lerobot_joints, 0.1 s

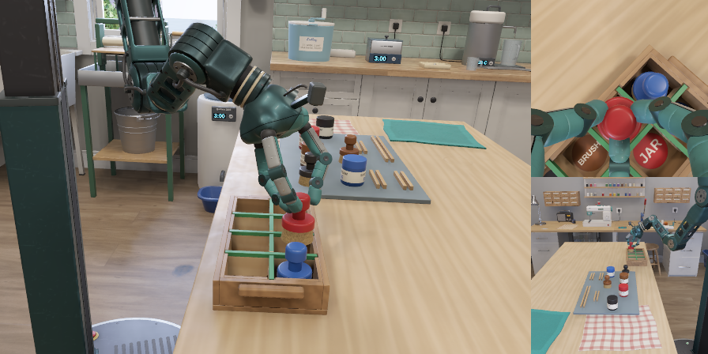R joints 81 28 90 47 -78 101, 268 -542 993, 21 -47 -86, -97 2 -25, 22, tips 0 -20 152, 17 10 152, -16 9 152. Torso joints 734. Base. Camera 35 -1094 1251, 30 89 -35, 95 -30 4
{"j1.pos": 80.6, "j2.pos": 27.8, "j3.pos": 90.0, "j4.pos": 46.6, "j5.pos": -78.1, "j6.pos": 100.9, "grip.pos": 15, "thumb_x.pos": 0.0, "thumb_y.pos": -19.8, "thumb_z.pos": 152.0, "index_x.pos": 16.9, "index_y.pos": 9.8, "index_z.pos": 152.0, "middle_x.pos": -16.3, "middle_y.pos": 9.4, "middle_z.pos": 152.0, "t1.pos": 734.4, "forward.pos": 0.0, "left.pos": 0.0, "turn_left.pos": 0.0}

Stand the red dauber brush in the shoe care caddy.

{"j1.pos": 81.0, "j2.pos": 26.9, "j3.pos": 90.4, "j4.pos": 47.3, "j5.pos": -78.2, "j6.pos": 100.9, "grip.pos": 5, "thumb_x.pos": 0.0, "thumb_y.pos": -7.1, "thumb_z.pos": 146.5, "index_x.pos": 1.9, "index_y.pos": -1.2, "index_z.pos": 144.0, "middle_x.pos": -2.2, "middle_y.pos": 0.4, "middle_z.pos": 144.8, "t1.pos": 734.4, "forward.pos": 0.0, "left.pos": 0.0, "turn_left.pos": 0.0}
